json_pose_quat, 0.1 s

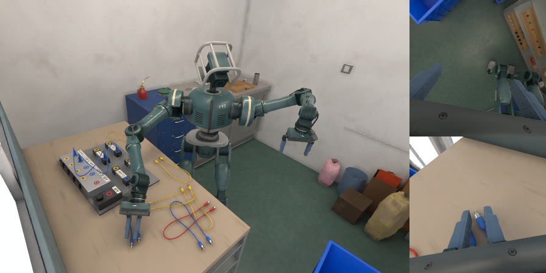R 756 -270 40, 81 3 -58, 4 -100 1, 21. L 381 412 242, 0 0 -100, 0 -100 0, 110. Base. Camera 1253 -32 817, -85 1 -52, -4 100 8
{"right": {"position": [0.756, -0.270, 0.040], "rotation": [0.006, -0.888, -0.022, -0.459], "gripper": 0.021}, "left": {"position": [0.381, 0.412, 0.242], "rotation": [0.000, 1.000, 0.001, 0.000], "gripper": 0.110}, "base": [0.000, 0.000, 0.000]}

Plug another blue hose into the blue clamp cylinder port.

{"right": {"position": [0.757, -0.271, 0.032], "rotation": [0.016, -0.886, -0.041, -0.462], "gripper": 0.018}}
